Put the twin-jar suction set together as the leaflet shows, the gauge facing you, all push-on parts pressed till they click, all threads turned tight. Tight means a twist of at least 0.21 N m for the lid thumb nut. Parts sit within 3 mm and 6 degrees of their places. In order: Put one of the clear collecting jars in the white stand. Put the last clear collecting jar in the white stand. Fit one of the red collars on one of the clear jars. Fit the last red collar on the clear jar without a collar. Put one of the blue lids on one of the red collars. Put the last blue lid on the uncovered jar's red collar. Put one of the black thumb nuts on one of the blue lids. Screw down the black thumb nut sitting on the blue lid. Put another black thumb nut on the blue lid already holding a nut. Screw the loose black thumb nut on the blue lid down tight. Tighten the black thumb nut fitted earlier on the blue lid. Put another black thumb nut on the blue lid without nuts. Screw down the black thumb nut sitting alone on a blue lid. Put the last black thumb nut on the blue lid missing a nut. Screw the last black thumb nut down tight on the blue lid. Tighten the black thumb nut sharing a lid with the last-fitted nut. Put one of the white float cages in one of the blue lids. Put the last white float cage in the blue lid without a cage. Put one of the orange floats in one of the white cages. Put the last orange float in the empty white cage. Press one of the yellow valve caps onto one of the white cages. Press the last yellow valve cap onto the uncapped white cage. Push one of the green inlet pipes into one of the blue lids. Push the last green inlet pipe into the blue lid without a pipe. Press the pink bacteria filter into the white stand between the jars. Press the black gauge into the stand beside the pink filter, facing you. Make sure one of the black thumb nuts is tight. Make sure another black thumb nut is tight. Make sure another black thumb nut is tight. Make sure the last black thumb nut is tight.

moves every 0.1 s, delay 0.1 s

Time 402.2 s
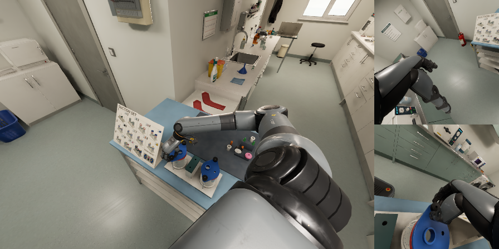C546 R478666349500600500413500451023t517527624i525566625m506566625r487540567e570578331 L355558218501600499562499421096t517513622i529394623m506393625r482393621e407570144 E462545

R501500500500536500500t500501499i500497499m500499499e521504486
R501501500500536500500t501507498i499493498m500497498r500500498e522518479
R500501499500536501500t501513496i499490497m500494497r500500497e520531471
R499500499500538501500t502515496i499490497m500492497
R499500499501544500500r500500497
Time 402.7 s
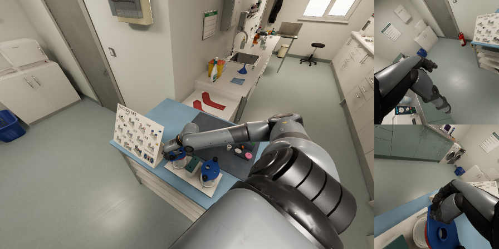C546 R478666349501600499401501512020t516528623i525564625m506565624r487540565e580583322 L355558218501600499562499421096t517513622i529394623m506393625r482393621e407570145 E462545

R500500500501549500500r500500497
R500500500501553500500
R500500500501554500500r500500497
R500500501501553500500
R500500501501553499500
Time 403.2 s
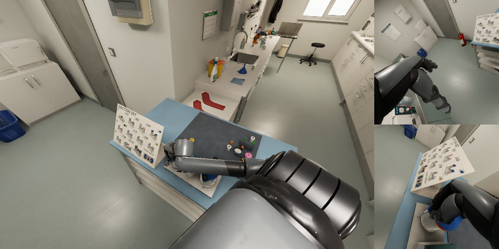C546 R478666350500600499448501586019t516529623i525564625m506565624r487540561e576611299 L355558218501600499562499421096t517513622i529394623m506393625r482393621e407570145 E462545

R501500501501554499500r500501498e447529478
R501500501501554499500
R501499500500553499500
R501499500500547499500r500501498e446507492
R500499499500527499500
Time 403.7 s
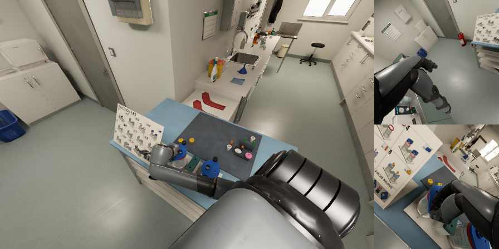C546 R478666350499600500544501590019t517528623i525563625m506564624r487541558e548625286 L355558218501600499562499422096t517513622i529394623m506393625r482393621e407570145 E462545

R501499499
hold
Rt503512497i499493498m500495498r500501500
Rt501507499i500496499m500497499
R501499499500498499500t500502500i500499500m500499500r500500501
